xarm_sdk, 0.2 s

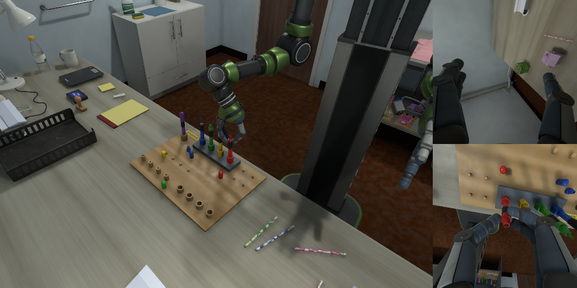R 406 -282 146, -1 0 -100, 15 -99 -1, 11, tips 0 -14 146, 12 13 147, -12 14 147. L 546 222 405, 86 0 -51, -51 0 -86, 126, tips 0 75 145, 12 -74 147, -12 -74 147. Base. Camera 1047 142 775, -60 -46 -65, -60 80 -1
right.set_servo_cartesian([406.3, -281.7, 146.1, -179.7, 0.3, 8.8])
right.set_gripper_position(71)
right.move_thumb(0.0, -14.3, 145.8)
right.move_index(11.5, 12.6, 146.6)
right.move_middle(-11.5, 14.1, 147.0)
left.set_servo_cartesian([546.3, 222.1, 405.4, -120.9, 0.0, -89.9])
left.set_gripper_position(850)
left.move_thumb(0.0, 75.2, 145.4)
left.move_index(11.5, -74.1, 146.5)
left.move_middle(-11.5, -74.1, 146.5)
base.move(0.0, 0.0, 0.0)

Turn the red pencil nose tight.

right.set_servo_cartesian([406.2, -282.3, 145.4, -180.5, 0.4, -21.4])
right.set_gripper_position(45)
right.move_thumb(0.0, -13.5, 145.7)
right.move_index(11.5, 7.5, 146.6)
right.move_middle(-11.5, 13.2, 146.9)
left.set_servo_cartesian([545.9, 222.1, 405.6, -120.8, 0.0, -89.9])
base.move(0.2, 0.0, 0.0)
